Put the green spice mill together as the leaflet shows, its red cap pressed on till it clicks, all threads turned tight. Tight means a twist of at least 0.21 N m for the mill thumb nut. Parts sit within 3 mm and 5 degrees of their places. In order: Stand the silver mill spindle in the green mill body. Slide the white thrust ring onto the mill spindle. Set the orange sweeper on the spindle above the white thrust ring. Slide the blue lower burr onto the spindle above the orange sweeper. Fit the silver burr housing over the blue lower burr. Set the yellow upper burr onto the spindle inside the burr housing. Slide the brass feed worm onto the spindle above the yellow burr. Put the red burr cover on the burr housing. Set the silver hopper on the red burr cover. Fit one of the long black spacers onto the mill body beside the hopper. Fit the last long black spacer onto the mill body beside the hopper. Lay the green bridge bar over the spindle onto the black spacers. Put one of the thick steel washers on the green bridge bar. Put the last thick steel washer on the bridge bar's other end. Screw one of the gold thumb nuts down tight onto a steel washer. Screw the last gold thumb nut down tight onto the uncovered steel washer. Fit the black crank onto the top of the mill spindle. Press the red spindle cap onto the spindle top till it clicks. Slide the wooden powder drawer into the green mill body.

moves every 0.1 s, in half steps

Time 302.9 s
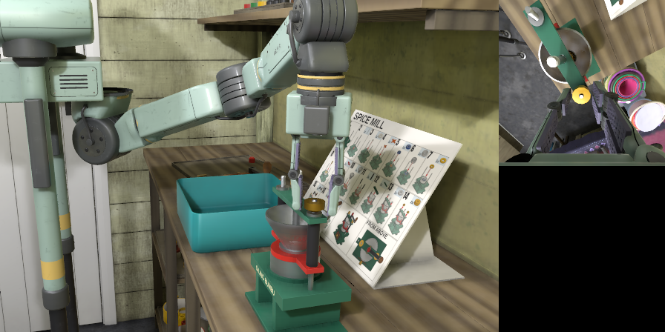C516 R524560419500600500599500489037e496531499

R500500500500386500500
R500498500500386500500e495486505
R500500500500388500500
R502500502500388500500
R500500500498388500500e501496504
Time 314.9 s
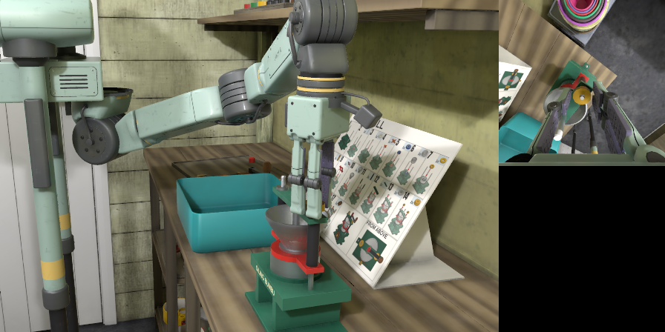C516 R524560419500600500447500416037e497534498

R500500500500394500500e498494502
R500500500500390500500
R500498500500388500500
R500500500500388500500e499494504
R500500500500386500500
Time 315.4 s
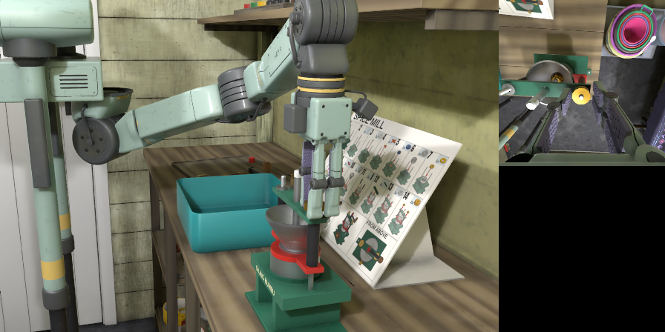C516 R524561419500600500543500410037e497533499

R500500500500388500500
R500502500500386500500e499494504
R500500500500390500500
R500498502500388500500
R500500500500386500500e497494504
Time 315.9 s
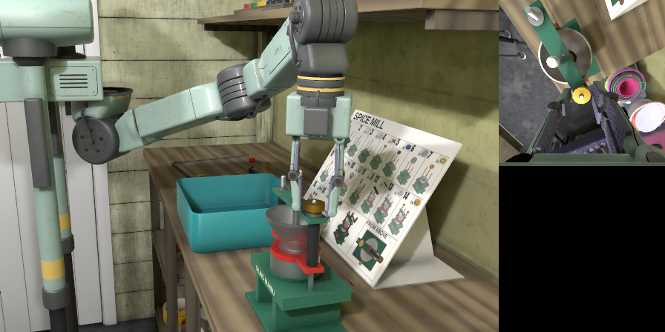C516 R524561419500600500600500490037e496532499

R500502500500386500500
R500498500500388500500
R500498500500388500500e497492504
R500500500500390500500
R500500500500390500500e497490504
